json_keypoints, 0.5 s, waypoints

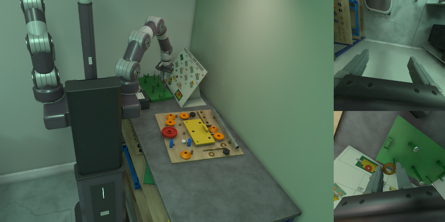R 394 -522 154, 5 -7 -100, 70 72 -1, 32. L 387 208 366, 0 0 -100, 0 100 0, 94. Base. Camera -1170 86 1082, 75 -31 -58, -33 -94 8
{"right": {"points": [388.1, -513.5, 273.9, 376.2, -540.2, 154.7, 412.4, -502.9, 154.0]}, "left": {"points": [387.4, 207.7, 486.4, 387.2, 264.8, 366.4, 387.2, 150.8, 366.3]}, "base": [0.0, 0.0, 0.000]}

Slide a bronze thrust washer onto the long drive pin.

{"right": {"points": [515.6, -511.4, 265.1, 518.7, -526.7, 145.7, 530.1, -510.2, 145.5]}, "left": {"points": [386.8, 207.7, 486.5, 386.7, 264.7, 366.5, 386.7, 150.7, 366.6]}}
